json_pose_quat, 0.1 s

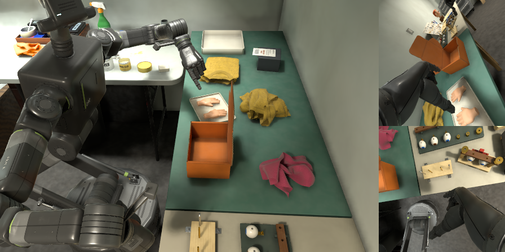R 397 -466 954, -42 69 -59, 62 -26 -74, 72, tips 15 -12 123, 16 105 124, 6 43 75, -10 40 66, -21 39 60. L 463 167 946, 33 -9 -94, -36 91 -21, 72, tips 15 12 123, 16 -106 124, 6 -44 74, -10 -40 66, -22 -39 60. Base. Camera 606 -821 1609, -13 73 -67, 99 15 -3
{"right": {"position": [0.397, -0.466, 0.954], "rotation": [0.451, -0.792, -0.410, 0.028], "gripper": 0.072, "thumb": [0.015, -0.012, 0.123], "index": [0.016, 0.105, 0.124], "middle": [0.006, 0.043, 0.075], "ring": [-0.010, 0.040, 0.066], "little": [-0.021, 0.039, 0.060]}, "left": {"position": [0.463, 0.167, 0.946], "rotation": [0.157, -0.197, 0.965, -0.076], "gripper": 0.072, "thumb": [0.015, 0.012, 0.123], "index": [0.016, -0.106, 0.124], "middle": [0.006, -0.044, 0.074], "ring": [-0.010, -0.040, 0.066], "little": [-0.022, -0.039, 0.060]}, "base": [0.000, 0.000, 0.000]}

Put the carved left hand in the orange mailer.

{"right": {"position": [0.397, -0.466, 0.955], "index": [0.016, 0.106, 0.124]}, "left": {"position": [0.463, 0.205, 0.941], "rotation": [0.207, -0.153, 0.966, 0.002], "little": [-0.021, -0.039, 0.060]}}
